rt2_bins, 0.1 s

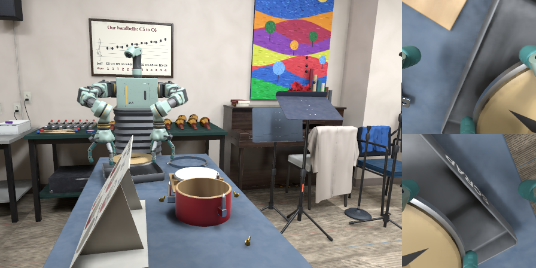R 659 -151 90, 0 -1 -100, -86 -51 1, 109, tips 0 -63 147, 54 31 147, -54 33 147. L 654 113 91, 0 1 -100, 88 -48 0, 108, tips 0 63 147, 53 -30 147, -53 -33 146. Base. Camera 2035 33 462, -96 20 -18, 20 98 2

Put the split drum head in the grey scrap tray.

0 128 128 128 128 128 128 61 128 128 128 128 128 128 128 128 128 128 128 128 128 128 128 64 128 128 128 128 128 128 128 128 128 128 128 128
